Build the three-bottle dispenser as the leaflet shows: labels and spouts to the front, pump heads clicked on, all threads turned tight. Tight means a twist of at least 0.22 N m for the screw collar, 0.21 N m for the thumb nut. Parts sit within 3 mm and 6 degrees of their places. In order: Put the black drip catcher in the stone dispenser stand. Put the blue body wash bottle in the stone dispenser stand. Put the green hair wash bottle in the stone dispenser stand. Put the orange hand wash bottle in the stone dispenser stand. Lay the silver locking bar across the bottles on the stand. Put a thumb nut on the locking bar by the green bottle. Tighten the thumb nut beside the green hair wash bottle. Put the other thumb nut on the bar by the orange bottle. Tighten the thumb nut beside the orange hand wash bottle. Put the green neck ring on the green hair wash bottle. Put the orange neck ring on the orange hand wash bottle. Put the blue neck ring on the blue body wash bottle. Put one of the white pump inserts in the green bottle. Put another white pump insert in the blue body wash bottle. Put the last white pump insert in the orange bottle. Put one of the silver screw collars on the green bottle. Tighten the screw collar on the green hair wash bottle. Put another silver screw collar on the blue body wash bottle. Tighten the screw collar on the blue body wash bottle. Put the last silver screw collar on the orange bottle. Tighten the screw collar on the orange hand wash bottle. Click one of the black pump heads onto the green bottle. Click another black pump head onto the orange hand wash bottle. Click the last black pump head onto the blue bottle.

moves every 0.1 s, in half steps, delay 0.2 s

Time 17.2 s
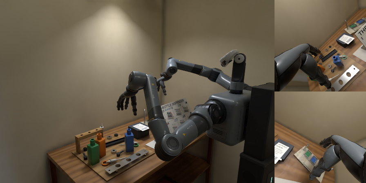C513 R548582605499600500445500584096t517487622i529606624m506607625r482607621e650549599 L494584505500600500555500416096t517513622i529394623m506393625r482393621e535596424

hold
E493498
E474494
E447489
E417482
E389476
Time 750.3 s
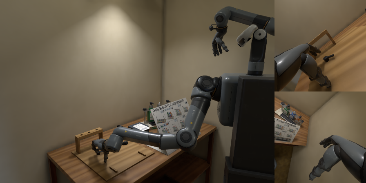C513 R641506563535592482490522597096t517487622i529606623m506607625r482607621e701483508 L448647504471591531561542433096t516513622i529394623m506393624r487460567e561603453

L482478528480516484500i499514501m500513500
L481472534475518480500t501490501i499513500m500512500
L483472532474518481500t500495501i499513500m500512500
L485474531472516482500t500499498i499512500m500512500
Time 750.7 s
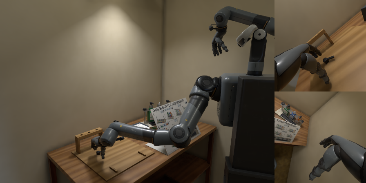C513 R640506563535592482490522597096t517487622i529606623m506607625r482607621e701483508 L446645507483596523558529424076t517500623i528409625m506406624r487460567e554599453

L485478531476516485500t500498498i499510500m500512500
L487490525481512489500t500492499i500505500m500511500
L492498517486508493500t500488500i500503500m500505500
Lt500488500i500502500m500503500
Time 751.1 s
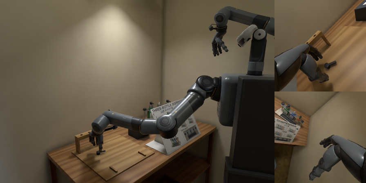C513 R640506563535592482490522597096t517487622i529606623m506607625r482607621e701483508 L443641514497600505550506414056t517495624i526424625m506421624r487459567e539589459

Lt500498500i500502500
L501500497500500500500t500494499i500505499m500506499r500500498
Lt500497500i500499500m500501500r500501500
Lt500495500i500501500m500502500r500501500
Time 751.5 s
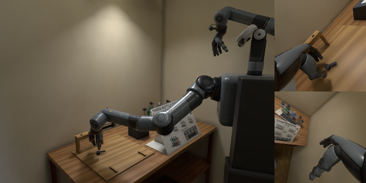C513 R640506563535592482490522597096t517487622i529606623m506607625r482607621e701483508 L443641515500600500548501412042t517485623i526427625m506426624r487459567e535586463

Lt501489499i500504500m500504499r500500498
L501508502t500499500i500499500m500498500r500500501
L502528503500498500500
L503544505
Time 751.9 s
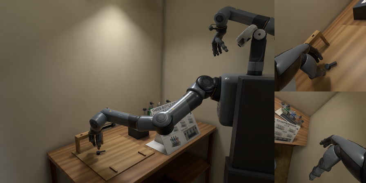C513 R640506563535592482490522597096t517487622i529606623m506607625r482607621e701483508 L442641515500600500548500412029t518476623i526430624m506430624r487460565e535586463

L503544505
L501538502
L501532502
L501522502
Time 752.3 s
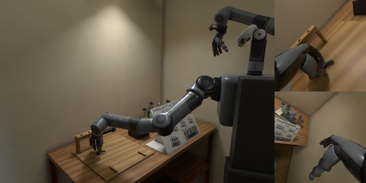C513 R640506563535592482490522597096t517487622i529606623m506607625r482607621e701483508 L443650516500600500549500413037t517480623i526427624m506426624r487460567e536589466

L502510499
hold
hold
L500506500
